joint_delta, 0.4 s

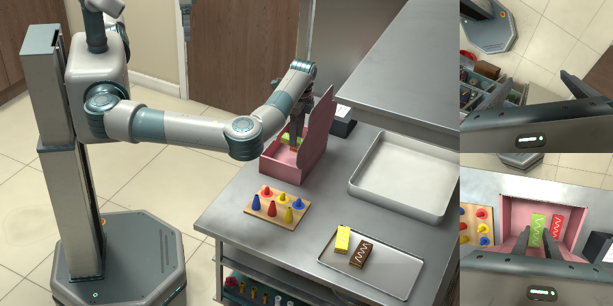R joints 94 32 -84 86 -87 98 -88, 672 -182 944, -1 0 -100, 61 79 -1, 34. L joints 17 110 -2 126 115 -91 33, 360 485 1036, 0 0 -100, 0 100 0, 128. Torso joints 613. Base. Camera 254 -1599 2040, 11 78 -62, 99 -13 0

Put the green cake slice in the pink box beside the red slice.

R499481499478493495497499 L501500500500500500500500 B500500500
